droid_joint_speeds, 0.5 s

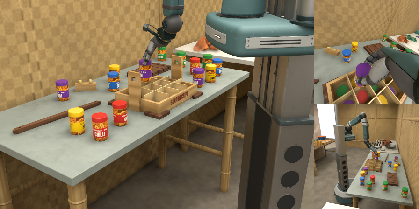R joints 66 53 123 -42 41, 299 -450 180, 47 -7 -88, -13 -99 0, 47, tips 16 14 125, 21 76 125, 4 77 125. Torso joints 829. Base. Camera 439 1033 572, -12 -92 -37, -99 13 -1

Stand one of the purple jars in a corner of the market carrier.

[0.45, -0.08, 0.20, -0.11, -0.01, 0.66, 0.000, 0.004, -0.001, -0.001, -0.002, 0.000, 0.001, -0.004, -0.001, 0.000, 0.000, 0.000, 0.000]
